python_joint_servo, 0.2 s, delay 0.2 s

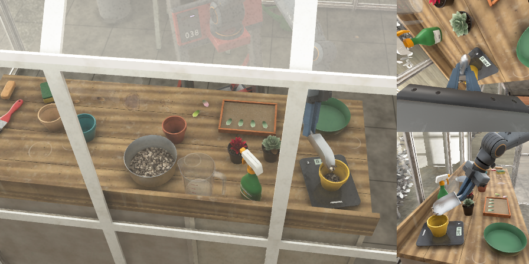R joints -3 29 78 -24 50 -3, 829 -44 178, 42 -29 -86, -21 89 -40, 17. Torso joints 567. Camera 1729 -769 1522, -60 22 -77, 38 92 -4
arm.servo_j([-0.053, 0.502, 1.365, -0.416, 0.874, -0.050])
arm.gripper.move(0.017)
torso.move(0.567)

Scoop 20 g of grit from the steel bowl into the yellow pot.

arm.servo_j([-0.084, 0.438, 1.535, -0.395, 0.675, 0.427])
arm.gripper.move(0.000)
